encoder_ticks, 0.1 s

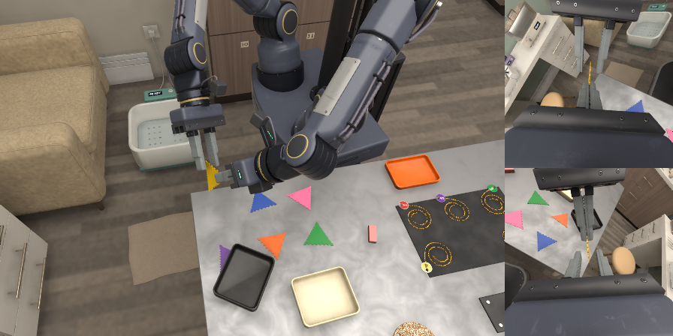R joints -24 45 31 87 -8 27 104, 415 258 154, 9 76 -64, 81 32 49, 28. L joints 69 -10 31 118 46 57 34, 396 303 154, 59 -47 -66, -81 -32 -49, 1. Torso joints 429. Camera 481 707 785, -20 -53 -83, -94 35 0
1769,2563,2399,3040,1963,2354,3231,28,2837,1929,2402,3389,2576,2700,2439,1,429

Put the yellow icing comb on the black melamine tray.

1784,2543,2408,3051,1969,2365,3226,28,2838,1929,2401,3391,2578,2697,2440,0,429
